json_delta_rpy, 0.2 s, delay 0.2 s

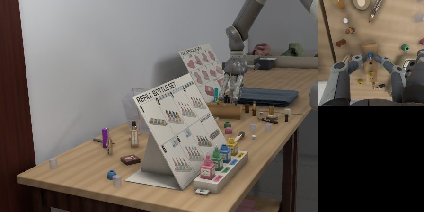R 539 -265 97, -1 6 -100, -3 100 6, 18, tips 0 -23 175, 30 123 158, 0 18 178, -30 125 156. Base. Camera -64 1630 543, 45 -86 -24, -89 -46 -3

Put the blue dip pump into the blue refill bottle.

{"arm": {"position": {"x": 0.0, "y": 0.0, "z": -1.6}, "grip": 0.00, "thumb": {"thumb_x": 0.0, "thumb_y": 3.2, "thumb_z": -0.1}, "middle": {"middle_x": 0.0, "middle_y": -3.2, "middle_z": 0.0}}}
